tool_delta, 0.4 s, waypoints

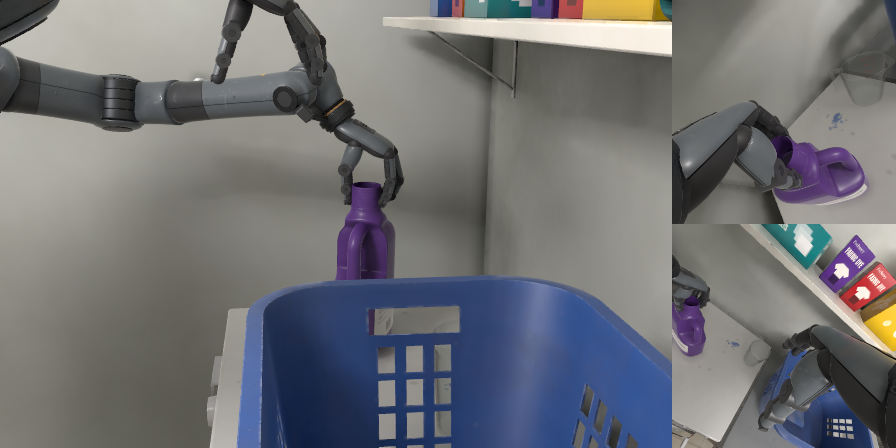R -86 70 979, 0 100 0, 100 0 8, 96, tips 17 -13 122, 29 106 124, 6 107 125, -18 107 121. L 60 302 1295, 1 100 1, -99 1 15, 41, tips 16 -6 124, 25 -63 125, 6 -65 126, -13 -55 121. Camera 1428, 0 26 97, 100 1 0

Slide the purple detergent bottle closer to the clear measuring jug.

R499498499500500500500 L535516495499501551485t506454490i498527488m500518492r500500500
